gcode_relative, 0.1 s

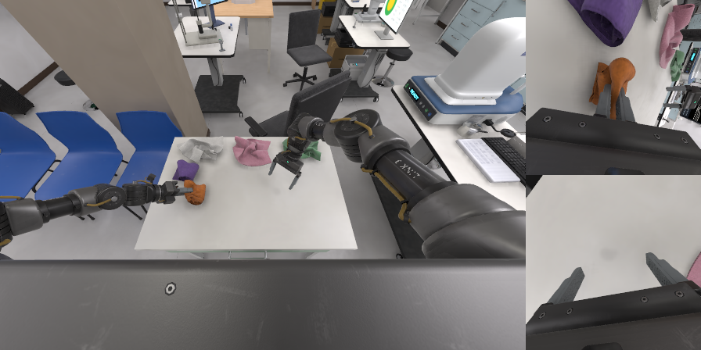R 535 -84 855, -38 33 -86, 64 77 1, 108. L 479 333 846, 41 -59 -70, 17 -71 69, 10. Base. Camera 119 0 1553, 53 0 -85, 0 -100 0

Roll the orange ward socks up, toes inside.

T2 G91 G1 X-0.3 Y1.9 Z-2.6 A-1.1 B0.0 C0.3 S5.1
